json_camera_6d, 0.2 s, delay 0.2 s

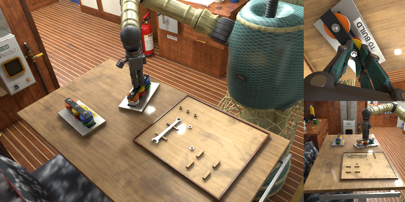R -65 -89 1216, 9 76 65, -29 -60 74, 18. Camera 1653, -9 -76 -64
{"arm": {"position": [-0.065, -0.089, 1.216], "rotation": [-0.954, 0.250, -0.163, -0.285, -0.604, 0.744], "gripper": 0.018}}

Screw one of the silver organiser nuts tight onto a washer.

{"arm": {"position": [-0.065, -0.088, 1.216], "rotation": [-0.413, 0.616, -0.671, -0.907, -0.209, 0.366], "gripper": 0.018}}
